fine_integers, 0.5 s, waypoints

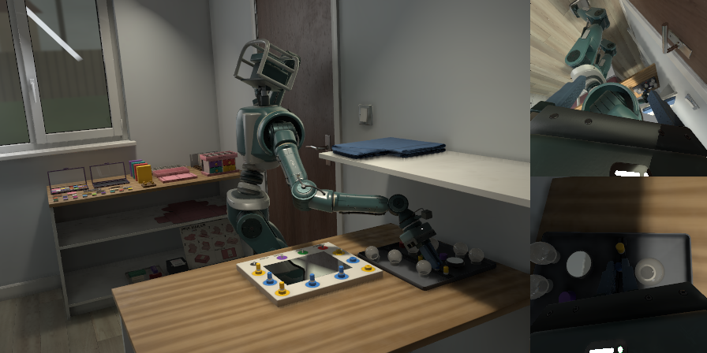R 412 -724 34, 34 -55 -77, -84 -54 1, 12. L 101 362 418, 14 -57 -81, 84 -37 40, 110. Base. Camera -273 -1961 618, 14 97 -21, 99 -15 -6
41178,-72434,3390,23455,-12778,8483,1240,10133,36190,41759,21906,12773,-2321,11000,0,0,0

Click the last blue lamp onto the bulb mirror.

40503,-72243,6349,23771,-12345,8606,0,10132,36191,41759,21906,12773,-2321,11000,-4,1,0
